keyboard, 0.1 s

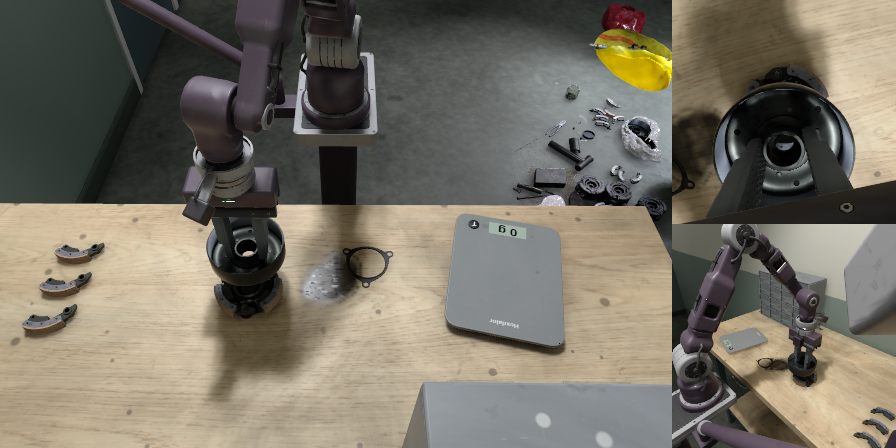R -138 589 433, -1 100 0, -100 -1 2, 36. Camera 678, -1 78 63, 100 1 0

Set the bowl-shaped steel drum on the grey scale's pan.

> d25 f1 w2 x11
